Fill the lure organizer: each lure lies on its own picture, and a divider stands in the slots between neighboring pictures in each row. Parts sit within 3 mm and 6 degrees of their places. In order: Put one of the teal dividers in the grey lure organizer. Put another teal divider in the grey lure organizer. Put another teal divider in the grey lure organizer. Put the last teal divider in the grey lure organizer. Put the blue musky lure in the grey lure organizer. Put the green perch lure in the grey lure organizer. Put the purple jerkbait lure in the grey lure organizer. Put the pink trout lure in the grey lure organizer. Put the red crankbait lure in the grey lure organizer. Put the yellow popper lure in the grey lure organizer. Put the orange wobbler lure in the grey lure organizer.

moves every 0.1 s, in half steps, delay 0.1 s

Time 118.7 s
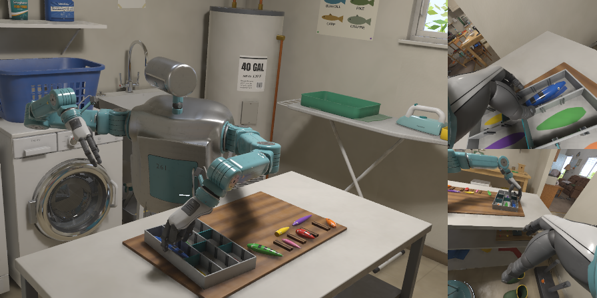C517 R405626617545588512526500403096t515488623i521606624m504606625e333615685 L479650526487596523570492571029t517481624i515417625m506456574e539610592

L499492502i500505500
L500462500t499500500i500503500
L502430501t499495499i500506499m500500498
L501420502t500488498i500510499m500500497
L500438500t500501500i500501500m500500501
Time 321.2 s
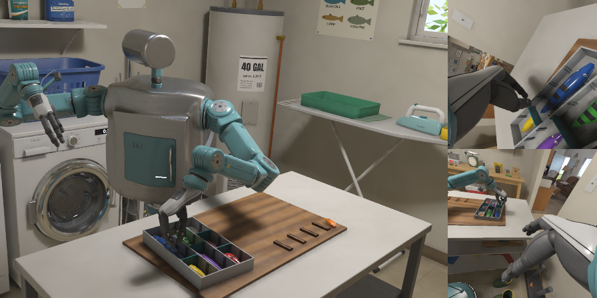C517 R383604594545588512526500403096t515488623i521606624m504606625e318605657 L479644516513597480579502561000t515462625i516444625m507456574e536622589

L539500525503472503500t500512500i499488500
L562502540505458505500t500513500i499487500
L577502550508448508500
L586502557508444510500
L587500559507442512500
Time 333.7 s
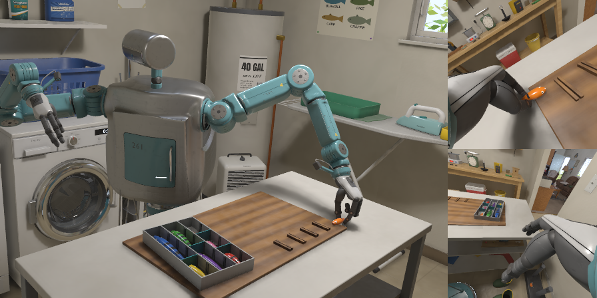C517 R383604594545588512526500403096t515488623i521606624m504606625e318605657 L607658594481597482431500572001t515465625i516442626m506456571e571560660

L500490500
L500484500
L500482500
L500488500t501494498i501507498m500500498
L500494500
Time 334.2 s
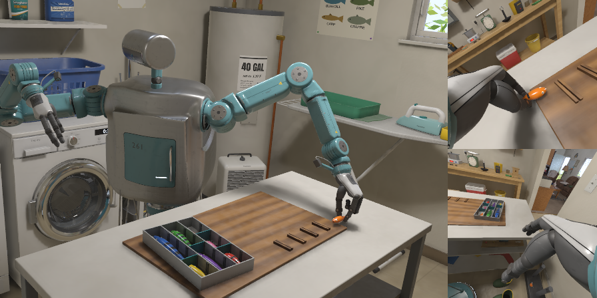C517 R383604594545588512526500403096t515488623i521606624m504606625e318605657 L607655594481597482431500572001t515465625i516443626m506456569e570557659

Lt501493498
hold
Lm500500499
L500496500i501507497
L500476500
L496452499500502500500m500500499
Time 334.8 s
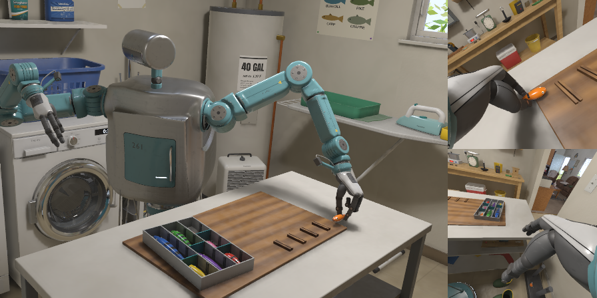C517 R383604594545588512526500403096t515488623i521606624m504606625e318605657 L607654594481597482431500572000t515465625i516443626m506456567e569555658

L481436495500508500500t501492498i501507498
L461434485500516500500m500500499e459444485
L428454474500530500500m500500499e466458495
L400478464501540498500i501508497e479476501
L385494458501546498500t501492497i502509497m500500499e486486498
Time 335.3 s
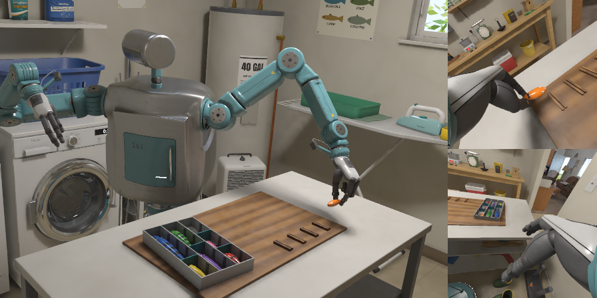C517 R383604595545588512526500403096t515488623i521606624m504606625e318605657 L596640590479597486443500582000t515464625i516443626m506455566e560544655

L381498457501548496500t501491497m500500498e490490491
L381500457502548494500e492492483
L381500457502548494500i501509497e494492478
L381500459502548492500m500500499
L379500459501546490500
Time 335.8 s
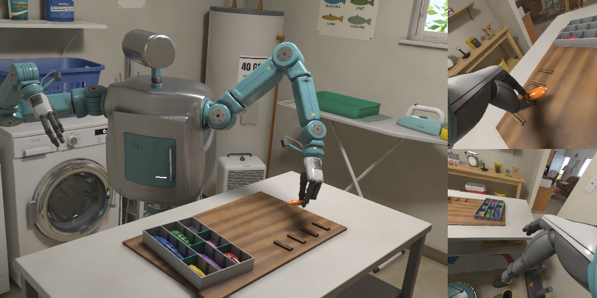C517 R383604595545588512526500403096t515488623i521606624m504606625e318605657 L565640579481598496483500599000t515464624i516443626m506455564e557541650

L379500459499546487500
L379500459498548485500
L379498459494548484500
L376498460493548481500
L378498462491546479500
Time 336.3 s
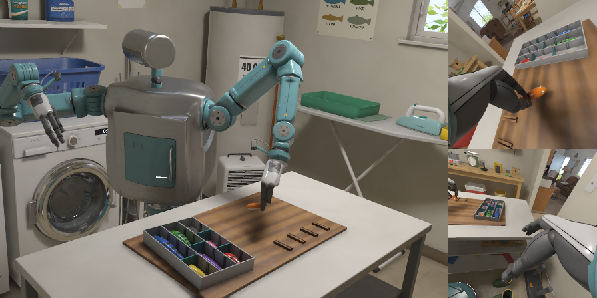C517 R383604594545588512526500403096t515488623i521606624m504606625e318605657 L530640568497600500531501595000t515464624i516443626m506455563e553539636

L378500462489546478500
L380500461485546479500
L383500464482546481500
L398498470484540483500
L416498475485534486500e468510450
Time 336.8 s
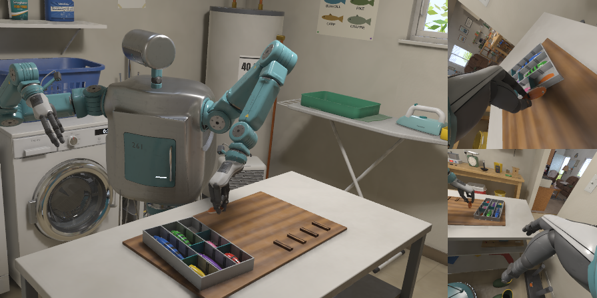C517 R383604594545588512526500403096t515488623i521606624m504606625e318605657 L502640559513598488564501577000t515464624i516443626m506455563e542539618

L437498479488524491500e485514463
L459500485491516494500e497516474
L479500492494510498500e501512488
L492500498e503506497
Le504502501
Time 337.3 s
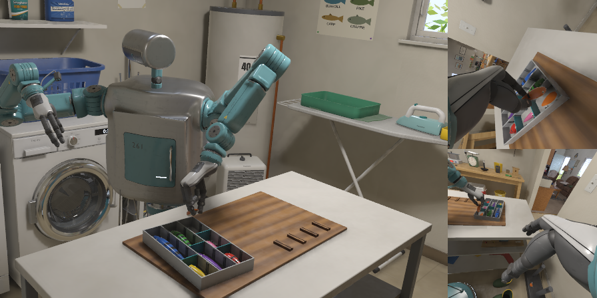C517 R383604594545588512526500403096t515488623i521606624m504606625e318605657 L490640555517596477576502565000t515464624i516443626m506455563e539541612

hold
hold
hold
L500514500497498497500e520522489
L499528502493498496500e537544477
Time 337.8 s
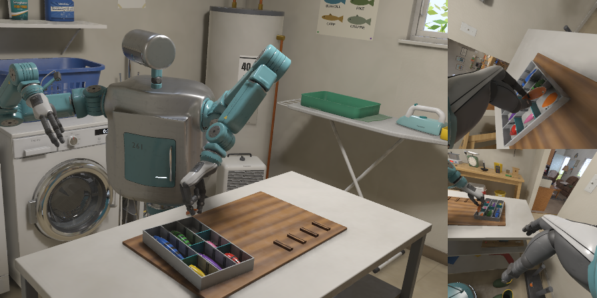C517 R383604595545588512526500403096t515488623i521606624m504606625e318605657 L489642555518595476576502565000t515464624i516443626m506455563e541543611

L501534502495498496500e540552476
L502530501e534548480
L500528500
L500524500
L500518500
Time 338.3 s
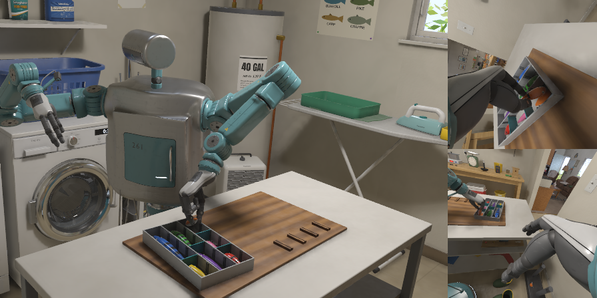C517 R383604594545588512526500403096t515488623i521606624m504606625e318605657 L490649555519595474575503566000t515464624i516443626m506455563e548554606

L500514500
hold
hold
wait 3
Lt501495499i501504499
Lt500499500i500501500
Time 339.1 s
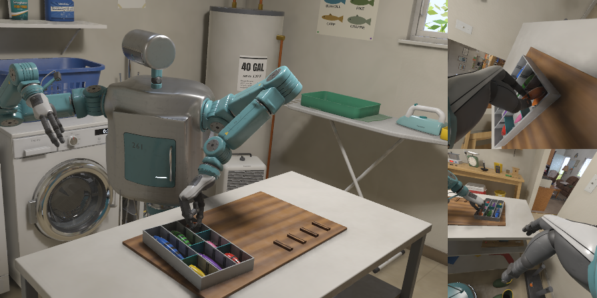C517 R383604594545588512526500403096t515488623i521606624m504606625e318605657 L490651555519595474575503566000t515464624i516443626m506455563e548556605

Lt500501500i500499500
Lt500502500i500499500
Lt500502500i500498500
Lt500503500i499497500
Lt500504500i499495500m500500502
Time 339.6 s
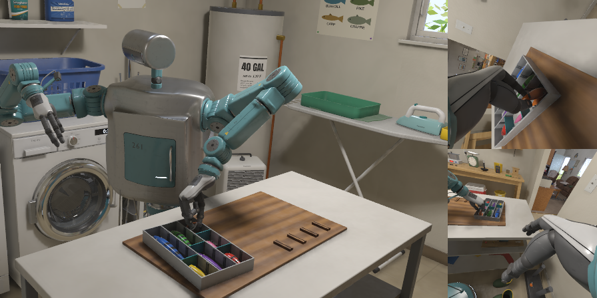C517 R383604594545588512526500403096t515488623i521606624m504606625e318605657 L490650555519595474575503566004t515467625i516441626m506455563e548556605

Lt500503499i499496499m500501507
Lt500502500m500500505
Lt500501500m500500503
L500498500m500501504
L500492500
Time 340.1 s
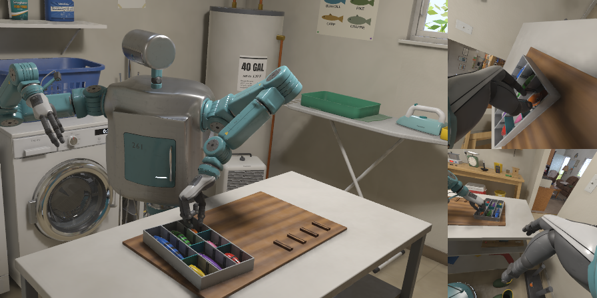C517 R383604594545588512526500403096t515488623i521606624m504606625e318605657 L490650555519595474575503566009t515470624i515437625m506456569e548556605

L499480498m500500505
L495468495m500500502
L486468490m500499502e488480507
L478480483e491496494
L481492485e493506488
